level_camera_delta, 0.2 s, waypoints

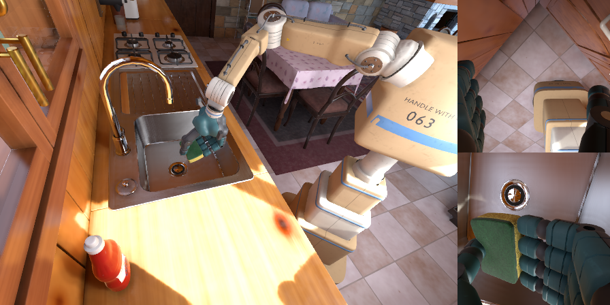R -24 597 608, -17 98 7, 84 10 53, 47, tips 0 -83 179, 43 -10 167, 14 -10 167, -14 -10 167, -43 -10 167. L 676 595 -101, 0 100 0, -91 0 42, 156, tips 0 97 180, 43 -93 183, 14 -93 183, -14 -93 183, -43 -93 183. Camera 797, 10 71 70, 99 -14 0

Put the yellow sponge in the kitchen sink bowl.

R490549497493498504485t500504501i500499499m500499499r500499499l500499499 L500500500500500500500
